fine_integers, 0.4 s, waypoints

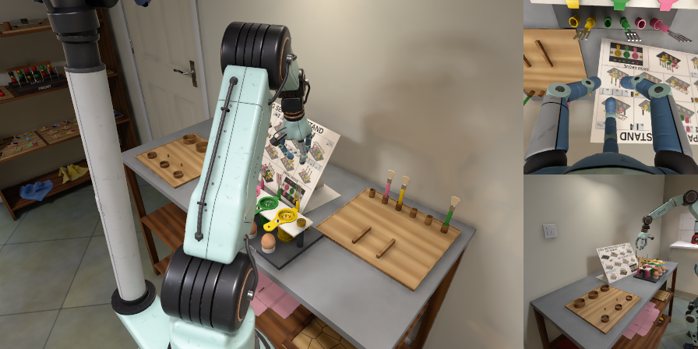R 525 274 1050, 22 2 -98, 49 86 12, 34, tips 0 -25 146, 22 13 147, -22 13 147. Base. Camera -191 -312 1596, 57 61 -55, 72 -70 -2
52534,27387,105038,7703,28316,1063,3424,0,-2494,14633,2172,1274,14674,-2187,1258,14661,0,0,0

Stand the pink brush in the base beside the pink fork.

64860,17736,110402,7630,27747,1208,3417,0,-2545,14634,2105,1219,14650,-2206,1257,14656,0,14,0
